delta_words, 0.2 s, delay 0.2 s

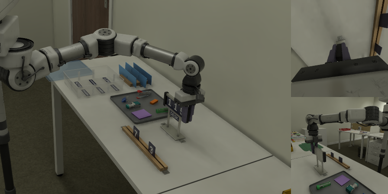R 212 733 1298, 0 100 1, -87 0 -49, 15. Camera 846, 3 45 89, 100 -7 0

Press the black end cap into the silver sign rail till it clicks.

R left 5 away 8 close 15
